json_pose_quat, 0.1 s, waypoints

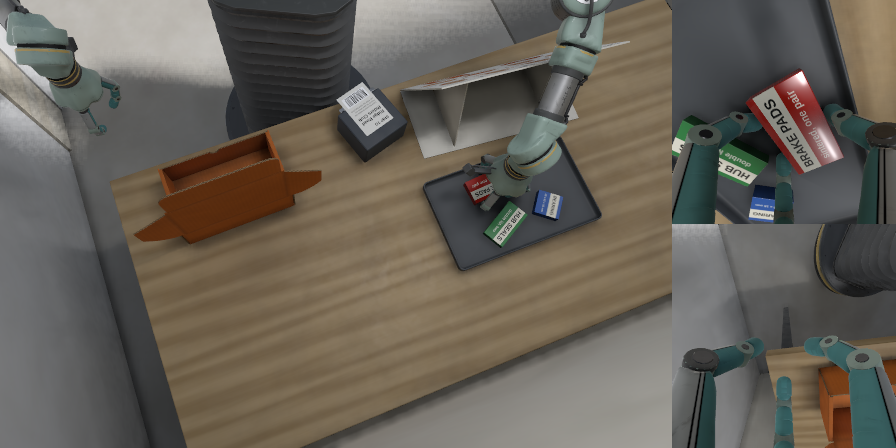R 395 -358 947, -1 -1 -100, 20 98 -1, 50, tips 0 -33 146, 29 16 146, -29 17 147. L 440 513 819, 0 0 -100, -87 -50 0, 64, tips 0 54 147, 29 -17 146, -29 -17 147. Base. Camera 869 157 1956, -27 0 -96, -9 100 2
{"right": {"position": [0.395, -0.358, 0.947], "rotation": [0.002, -0.101, -0.995, 0.006], "gripper": 0.050, "thumb": [0.000, -0.033, 0.146], "index": [0.029, 0.016, 0.146], "middle": [-0.029, 0.017, 0.147]}, "left": {"position": [0.440, 0.513, 0.819], "rotation": [0.001, 0.866, -0.500, 0.000], "gripper": 0.064, "thumb": [0.000, 0.054, 0.147], "index": [0.029, -0.017, 0.146], "middle": [-0.029, -0.017, 0.147]}, "base": [0.000, 0.000, 0.000]}

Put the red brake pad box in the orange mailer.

{"right": {"position": [0.394, -0.358, 0.947], "rotation": [0.003, -0.108, -0.994, 0.007], "middle": [-0.028, 0.016, 0.146]}, "left": {"position": [0.440, 0.514, 0.820], "rotation": [-0.001, 0.869, -0.495, 0.000], "gripper": 0.028, "thumb": [0.000, 0.035, 0.145], "index": [0.013, -0.007, 0.141], "middle": [-0.014, -0.007, 0.141]}, "base": [0.000, 0.001, -0.001]}
